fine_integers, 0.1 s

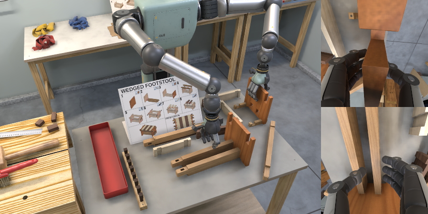R 642 12 947, 10 3 -99, -99 -5 -10, 33, tips 0 -27 145, 23 24 146, 0 24 147, -23 24 147. L 451 389 980, 15 -6 -99, 1 100 -5, 26, tips 0 23 145, 23 -21 147, 0 -21 147, -23 -22 147. Base. Camera 1476 -503 1995, -72 23 -65, 33 94 -3
64193,1152,94684,-22107,21024,-758,3321,0,-2661,14485,2303,2437,14641,0,2431,14651,-2303,2449,14659,45085,38923,97978,152,29856,-823,2641,0,2269,14483,2303,-2141,14670,0,-2142,14667,-2303,-2194,14679,0,0,0

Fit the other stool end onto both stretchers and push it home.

64201,1127,94662,-22105,21028,-750,3332,0,-2723,14432,2303,2422,14646,0,2413,14646,-2303,2461,14653,45075,38904,97615,161,29842,-833,1719,0,1808,14482,2303,-1616,14678,0,-1614,14675,-2303,-1686,14672,1,-10,1
